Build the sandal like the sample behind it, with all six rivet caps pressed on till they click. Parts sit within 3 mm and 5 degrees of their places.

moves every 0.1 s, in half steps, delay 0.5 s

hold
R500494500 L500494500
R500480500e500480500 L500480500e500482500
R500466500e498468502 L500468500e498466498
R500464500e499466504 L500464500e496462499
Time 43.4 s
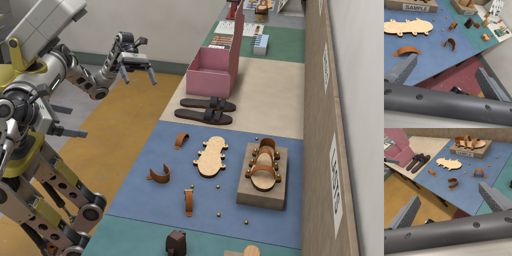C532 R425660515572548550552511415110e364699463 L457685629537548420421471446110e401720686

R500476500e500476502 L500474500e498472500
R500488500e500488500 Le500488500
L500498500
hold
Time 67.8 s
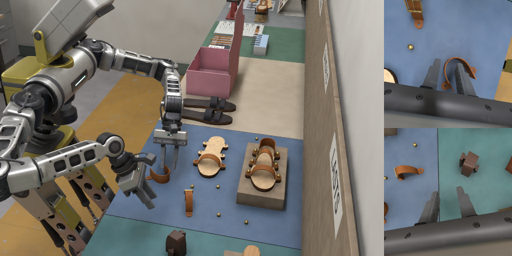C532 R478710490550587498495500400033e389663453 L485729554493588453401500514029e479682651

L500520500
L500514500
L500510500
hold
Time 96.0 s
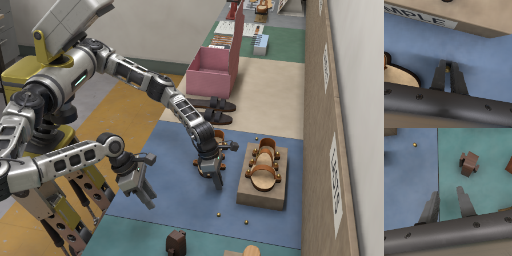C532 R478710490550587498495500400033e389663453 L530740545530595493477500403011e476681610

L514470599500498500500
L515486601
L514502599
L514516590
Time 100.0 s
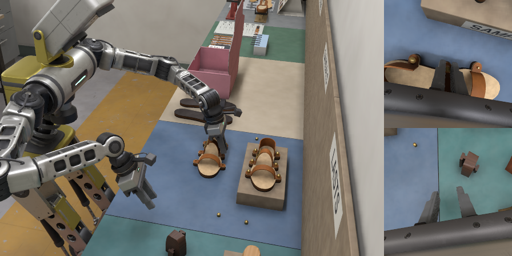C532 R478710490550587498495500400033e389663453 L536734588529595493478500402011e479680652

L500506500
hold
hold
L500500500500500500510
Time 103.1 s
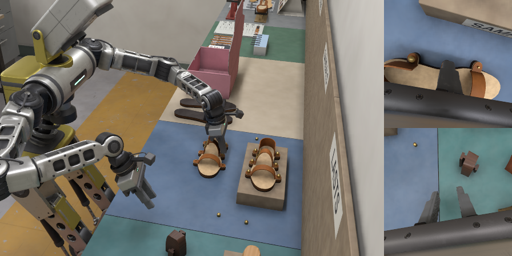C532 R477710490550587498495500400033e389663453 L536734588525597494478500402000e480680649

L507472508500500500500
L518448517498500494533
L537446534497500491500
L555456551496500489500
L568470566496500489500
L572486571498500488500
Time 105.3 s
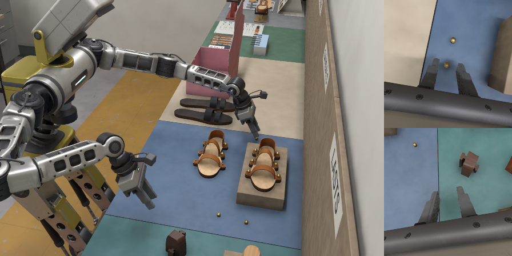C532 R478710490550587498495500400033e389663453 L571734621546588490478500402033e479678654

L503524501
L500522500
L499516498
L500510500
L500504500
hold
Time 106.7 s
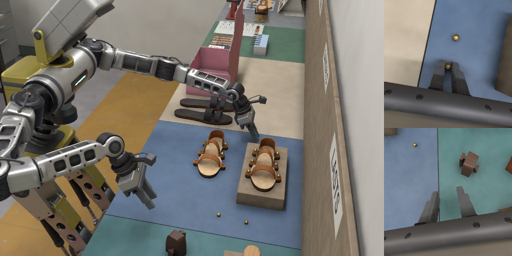C532 R478710490550587498495500400033e389663453 L571740622546588489478499402011e479681652

L480436490
L459424480
L437426470
L421434461501502502500
L409450457
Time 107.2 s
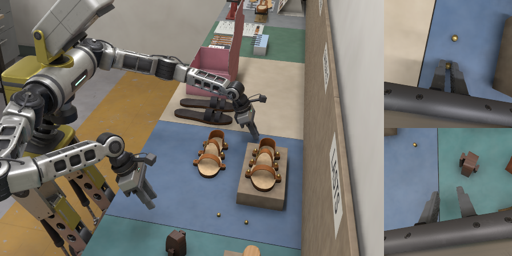C532 R478710490550587498495500400033e389663453 L571737621546588489478499402011e479680653

L404460454
L401474451
L399484450
L397498450
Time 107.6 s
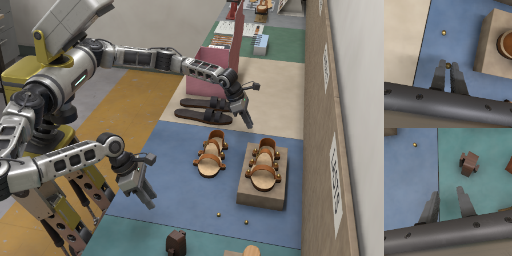C532 R478710490550587498495500400033e389663453 L561722616547588489478500402011e477675663

L399510450
L406532452
L416548458
L442562473
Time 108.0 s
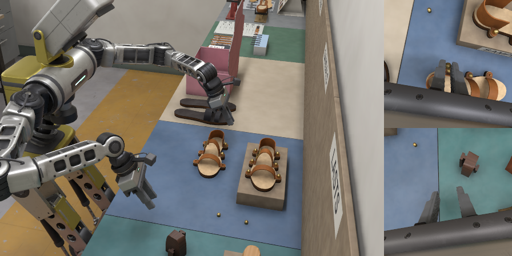C532 R478710490550587498495500400033e389663453 L540714606546588489477500403011e474673671

L470564485
L489554493
L497538499
L500520500
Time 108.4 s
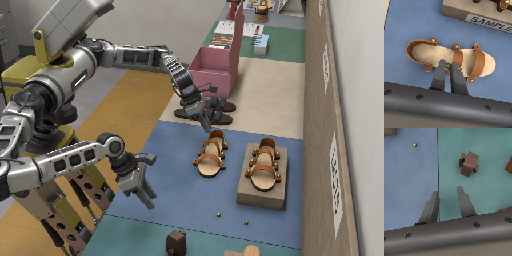C532 R478710489550587498495500400033e389663453 L519718596546588489477500403011e473676671

hold
hold
hold
L504504501
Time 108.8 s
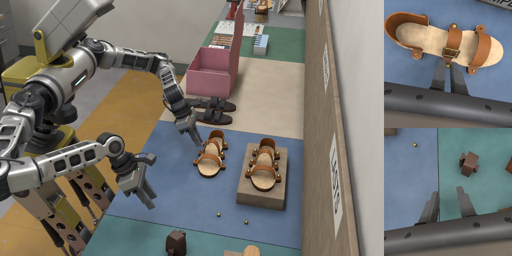C532 R478710490550587498495500400033e389663453 L513730593546588489477500403011e472683669

L508508499
L506510498
L504510499499500498500
L502508499
L502506499
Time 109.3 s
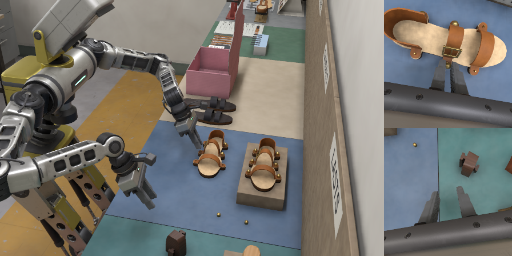C532 R478710490550587498495500400033e389663453 L513732593546588489477500403011e471684669

L500506500
L500506500
L500506500
L500506500
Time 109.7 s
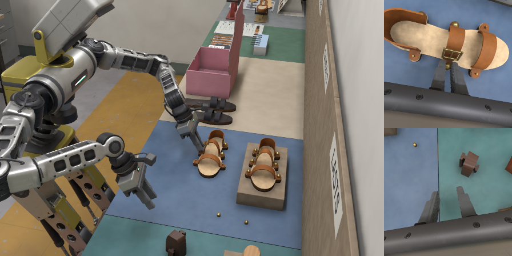C532 R478710490550587498495500400033e389663453 L514734593546588489477500403011e471685669

hold
hold
L500500500500500500510
L500500500500500500508
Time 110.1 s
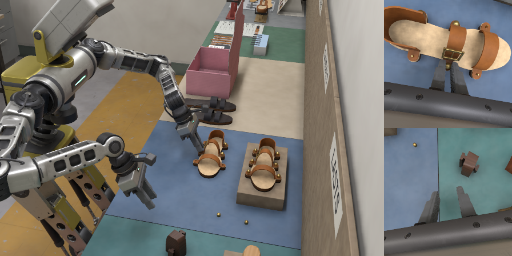C532 R478710490550587498495500400033e389663453 L515735593546588489477499403011e471685669

hold
hold
L500500500501500502500
L498494501503500514500
L498488501506500525500
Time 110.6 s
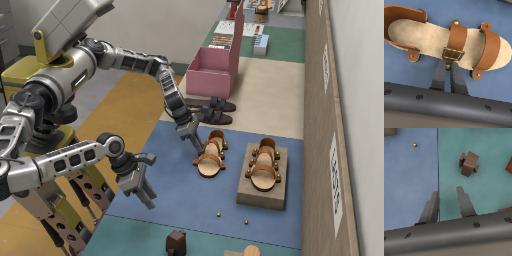C532 R478710490550587498495500400033e389663453 L515735593546588489477500403018e471685669

L498490501508500531500
L498494501508500531500
L498496501504500520500
hold
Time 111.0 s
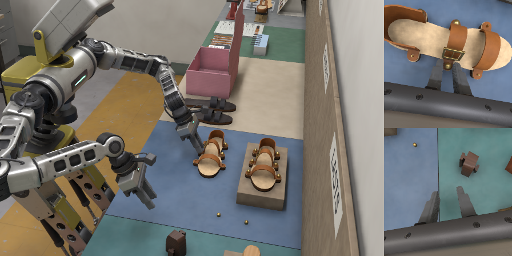C532 R478710490550587498495500400033e389663453 L515736593546588489477500403019e471685669

R500500500 L500500500
L502500499500500500481
hold
L500500500
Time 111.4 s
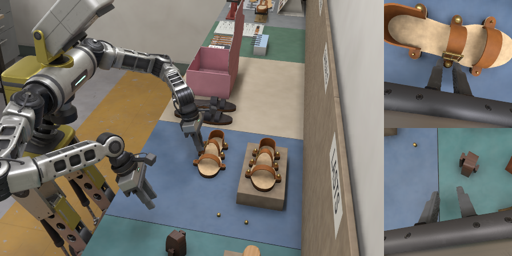C532 R478710490550587498495500400033e389663453 L514734593527596494477500403019e474683664

hold
hold
L500508500
L500514500
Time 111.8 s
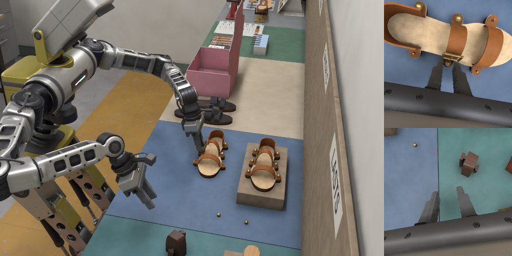C532 R478710489550587498495500400033e389663453 L514734593524597494477500403009e475682663

L500520500
L500528500
L501532502
L501538502
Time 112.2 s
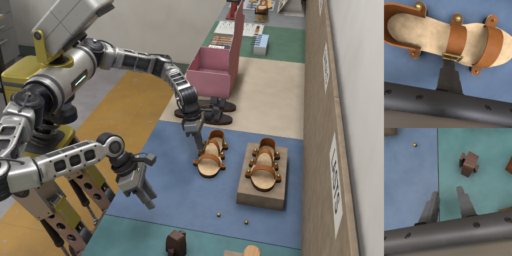C532 R478710489550587498495500400033e389663453 L514734593524597494477500403000e475682663

hold
hold
L501518502
L501494502
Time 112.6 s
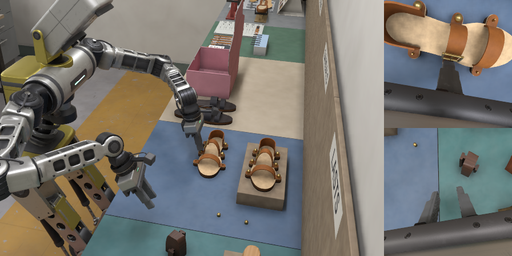C532 R477710490550587498495500400033e389663453 L514735593525597494478500403000e474683663

L501464502501500502500
L507432502499500498500
L533420510499500492500
L562424521498500488533
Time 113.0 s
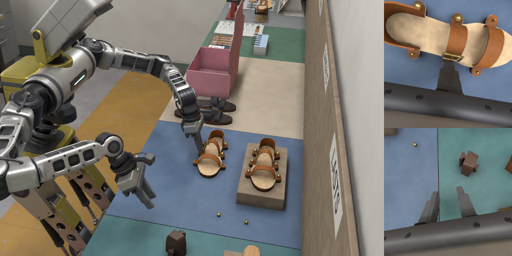C532 R477710490550587498495500400033e389663453 L514735593525596494478500403000e474683663

L586442530497500484500
L601462536497500484500
L610482539497500484500
L610492539495500485500
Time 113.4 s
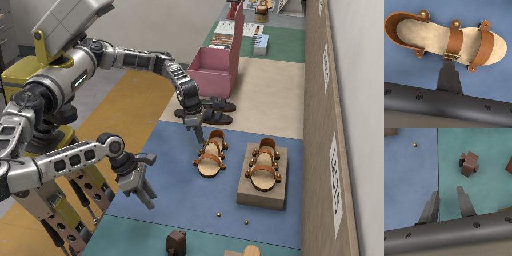C532 R478710489550587498495500400033e389663453 L515725593525597494477500403000e476680664

L610502539497500484500
L610510539496500482500
L610520537496500482500
L605528536497500484500
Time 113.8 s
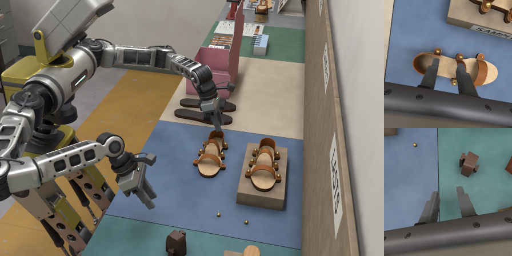C532 R478710489550587498495500400033e389663453 L535714600535593492478500403033e477674665

L600540534497500484500
L592550530496500482500
L573558524497500484500
L552558516498500488500
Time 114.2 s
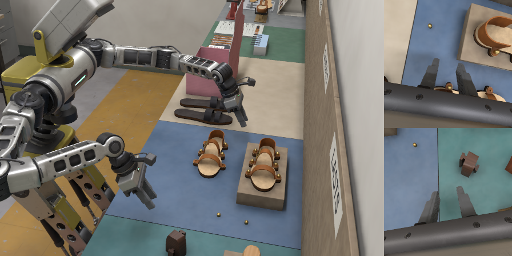C532 R478710489550587498495500400033e389663453 L558715609546588489478500403033e478673662

L528552509499500490500
L511540503
L504522501
L501508497499500498500
